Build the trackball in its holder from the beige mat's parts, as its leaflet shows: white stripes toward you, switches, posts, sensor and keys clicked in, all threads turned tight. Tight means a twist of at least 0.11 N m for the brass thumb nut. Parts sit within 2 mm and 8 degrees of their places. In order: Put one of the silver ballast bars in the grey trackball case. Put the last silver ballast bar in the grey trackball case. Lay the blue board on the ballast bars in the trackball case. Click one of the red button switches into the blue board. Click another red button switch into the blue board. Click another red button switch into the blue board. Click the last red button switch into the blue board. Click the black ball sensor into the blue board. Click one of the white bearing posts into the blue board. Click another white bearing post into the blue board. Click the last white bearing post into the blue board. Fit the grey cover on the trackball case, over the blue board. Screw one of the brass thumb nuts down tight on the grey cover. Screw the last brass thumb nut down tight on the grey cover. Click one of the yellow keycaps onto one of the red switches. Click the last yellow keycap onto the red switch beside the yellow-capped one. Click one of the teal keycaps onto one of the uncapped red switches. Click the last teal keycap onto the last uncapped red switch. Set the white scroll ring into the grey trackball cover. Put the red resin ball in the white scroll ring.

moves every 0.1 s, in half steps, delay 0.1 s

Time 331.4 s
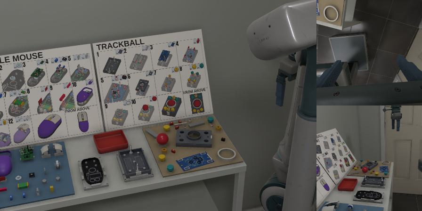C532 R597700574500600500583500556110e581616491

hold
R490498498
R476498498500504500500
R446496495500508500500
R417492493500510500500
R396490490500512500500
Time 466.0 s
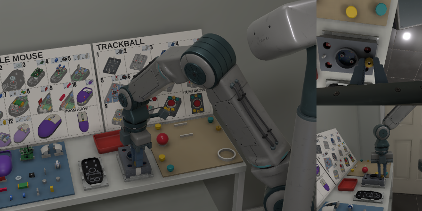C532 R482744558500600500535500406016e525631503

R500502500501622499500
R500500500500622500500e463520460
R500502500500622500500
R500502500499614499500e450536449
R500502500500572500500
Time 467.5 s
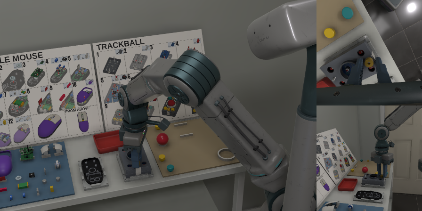C532 R482744558500600500492500400024e517635494

R501500501499378501500
R500498500500378500500
R499498499500378500500
R499500499500378500500
R501500501500380500500
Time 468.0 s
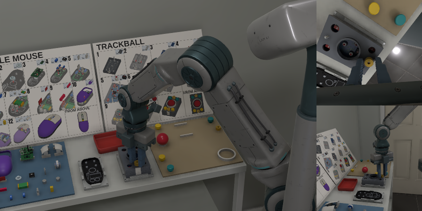C532 R482744558500600500585500447024e525631502

R501500501500380500500
R500500500500378500500
R500500500500378500500
R500498500500378500500
R500500500499380499500
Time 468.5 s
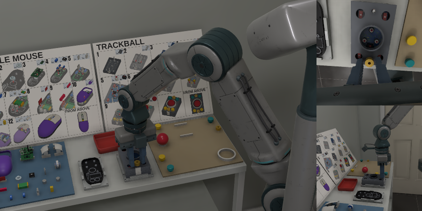C532 R482744558500600501586500550024e530630509

R500500500499380499500
R501500499500378500500
R501498499499378501500
R500500500499378501500
R499502501500380500500
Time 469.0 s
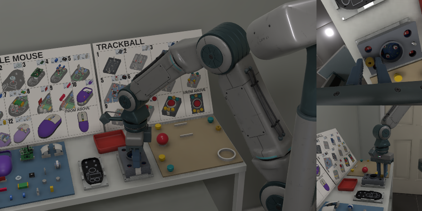C532 R482744557500600500496500600024e536629516

R500500500500380500500e515502519
R501498499500378500500
R501500501500378500500
R501500501500378500500
R500500500500378500500
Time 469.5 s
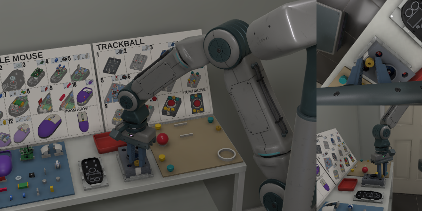C532 R482744558500600500410500543024e540630522

R500500500499380501500
R500500500499380501500
R500500500500378500500
R500500500500378500500
R500500500500386500500e533520551
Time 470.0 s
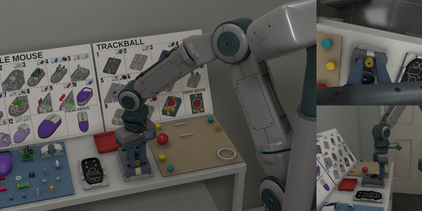C532 R482744558500600500420500440024e545632529

R501500501499428501500
R501500501499472501500
hold
hold
R501500501500550500476e503502506
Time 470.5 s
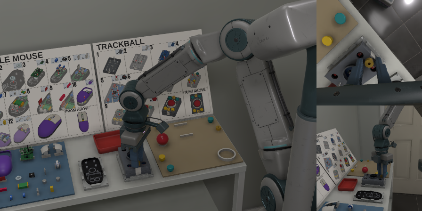C532 R482744557500600500463500407024e550634536

R500498500500598500500
R500500500500620500500
R500500500501620499500
R500500500501622499500
R500500500500622500500
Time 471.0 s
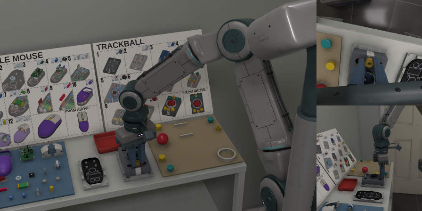C532 R482744557500600500409500458017e548633533

R500500500500622500500
R500500500500622500500
R500500500501622499500
R500500500499622499500
R500500500500622500500
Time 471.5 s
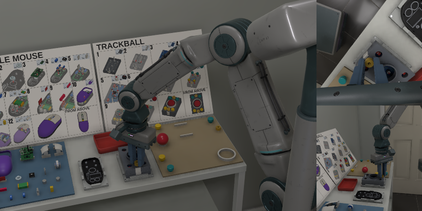C532 R482744558500600500421500561017e542630525

R503500500500620500500
R503500500500620500500
R500500500499622499500
R500500500499622499500
R500500500499622499500
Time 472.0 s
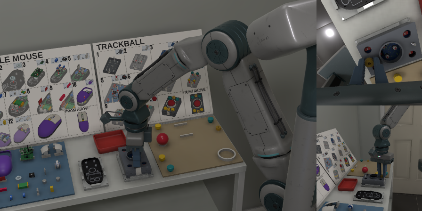C532 R482744558500600500518500598017e538630519

R500500500500622500500
R500500500501622499500
R500500500501620499500
R500500500500620500500
R501500499500622500500
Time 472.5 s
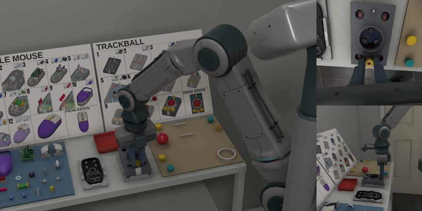C532 R482744558500600500595500530017e533630512

R501500499500622500500
R499500499500622500500
R499500499500622500500
R499500499500622500500
R500500500500620500500
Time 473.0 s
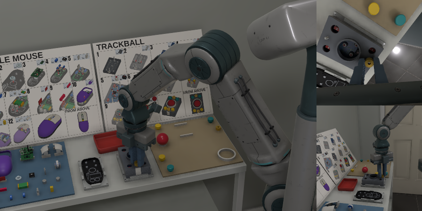C532 R482744558500600500571500429017e528631506

R500500500500620500500
R500500500500622500500e470514465
R500500500500622500500
R500500500499622499500
R500500500499622499500e465520465
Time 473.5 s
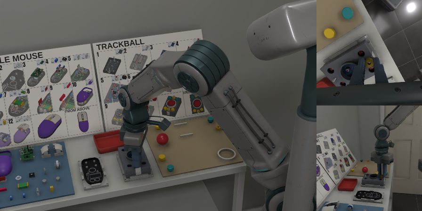C532 R482744558500600500471500404017e521633498

R500502500501614499500e450532446
R500500500501572499500
R500500500501528499500e480516478
hold
hold
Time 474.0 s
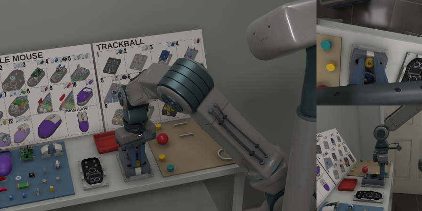C532 R482744558500600500413500451017e513639489

R500500500500452500510e500500500
R500498500500404500507
R500498500500380500500
R501498501499378501500
R501500501499378501500
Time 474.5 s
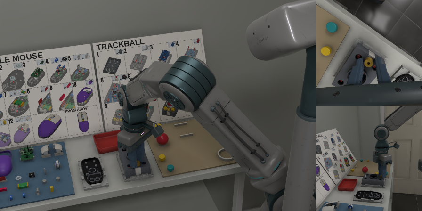C532 R482744558500600500450500413023e515637492

R500500500500378500500
R501500499500378500500
R500498500500378500500
R500500500499378501500
R500500500499378501500
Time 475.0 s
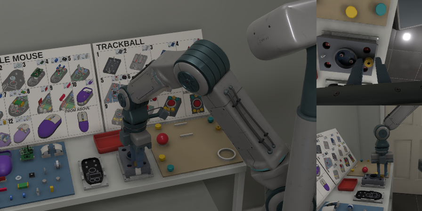C532 R482744558500600500554500416023e523632500

R500500500500378500500
R500498500500380500500
R500498500500380500500
R500500500500378500500
R500500500500378500500
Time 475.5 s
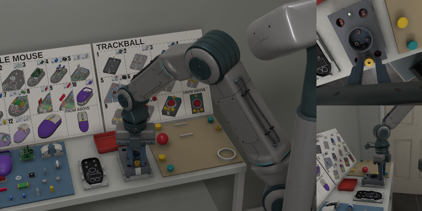C532 R482744558500600500600500509023e529630507

R500500500499378501500
R501500501499380501500
R501500501500380500500
R500500500500378500500
R500500500500378500500
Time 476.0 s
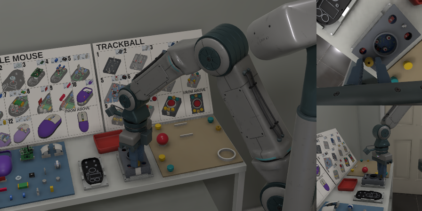C532 R482744558500600500539500592023e534629514

R500500500500378500500
R501500499500378500500
R500500500500378500500
R501500501500380500500e515502519
R500500500500380500500
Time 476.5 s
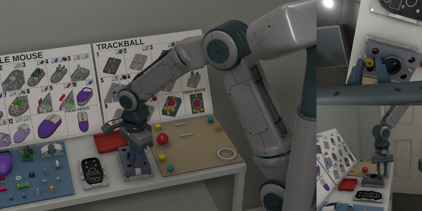C532 R482744558500600500436500577023e539630521

R499500499500378500500
R500500500500378500500
R501498501499378501500
R500500500499378501500
R500500500500380500500
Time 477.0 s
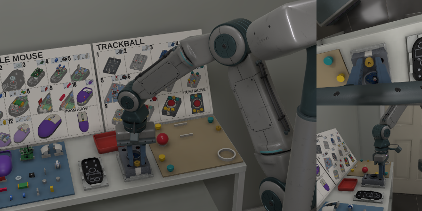C532 R482744557500600500402500479023e544631527

R500500500500380500500
R501500499500386500500e536520554
R501500501499426501500
R500500503499472501500
hold
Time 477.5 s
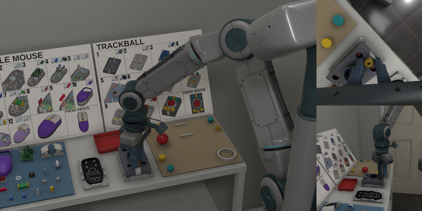C532 R482744558500600500461500408023e551635537

R499500499
R501500501500508500477e505502506
R500500500500548500500e504502504
R501500499500590500500
R501500499500614500500
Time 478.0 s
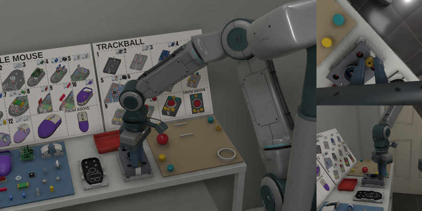C532 R482744558500600500452500412017e551635538

R500500500500618500500
R500500500500618500500
R500500500500618500500
R500500500500618500500
R500500500500618500500
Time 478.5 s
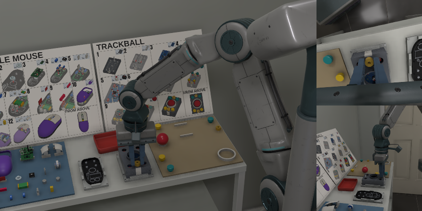C532 R482744558500600500400500497017e547632530

R500500500501618499500
R500500500500618497500
R500500500499618499500
R500500500500618500500
R500500500500618500500
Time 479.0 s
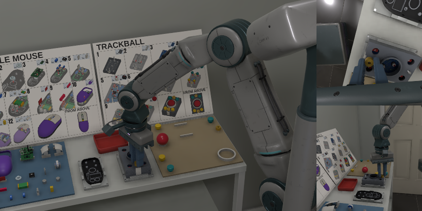C532 R482744558500600500448500586017e541630523

R500500500500618500500
R500500500500618500500
R500500500500618500500
R500500500500616500500e477500472
R500502500500616500500
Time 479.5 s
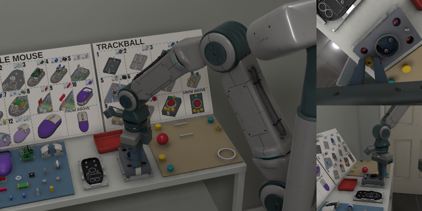C532 R482744558500600500549500587017e537629517

R500502500500618500500
R500502500500618500500
R500502500499618499500
R501502499500618500500
R501502499500618500500
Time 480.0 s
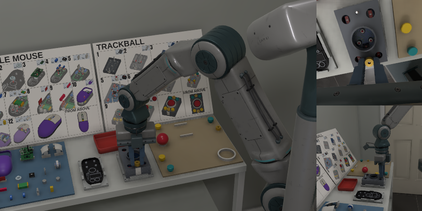C532 R482744558500600500600500501017e531630511

R500502500500618500500
R500502500500618500500
R500502500500614500500
R500502500499596499500
R500502500499576499500
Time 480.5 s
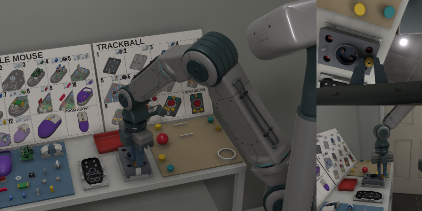C532 R482744558500600500550500414017e527631504

R500502500500566500500
R500502500500564500500
R500502500500564500500
R500502500501562499500
R500502500500562500500
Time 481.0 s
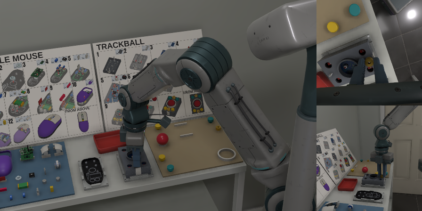C532 R482744558500600500490500401017e523632500

R500502500500558500500
R500502500499538499500
R500502500499516499500
hold
R500500500
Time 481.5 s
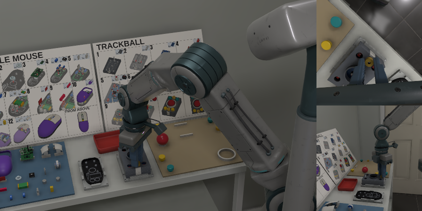C532 R482744558500600500452500412017e520634498

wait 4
R500500500500504500500
R500500500500530500500
R500500500500556500500
R500500500500546500500
hold
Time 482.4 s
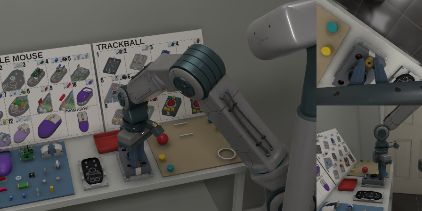C532 R482744558500600500436500423017e519634496

hold
hold
R500500500500532500500e484510485
R500500500500558500500e470520471
R500500500500546500500
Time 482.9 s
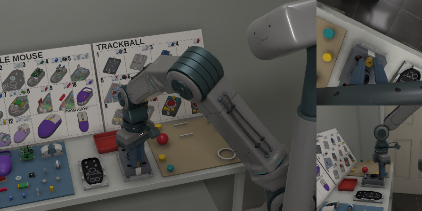C532 R482744558500600500425500434017e518635495

hold
hold
hold
R501504499499522499500e459534462
R503504500499542499500e418578423
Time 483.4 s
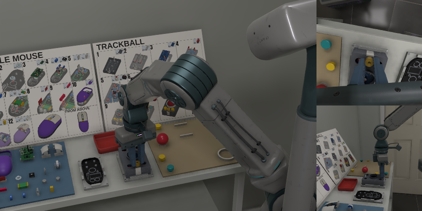C532 R482744558500600500413500450016e515637492

R500504500501548499500e399612406
R500502500503532500500e430588436
R500502500
R500502500500504500500
hold
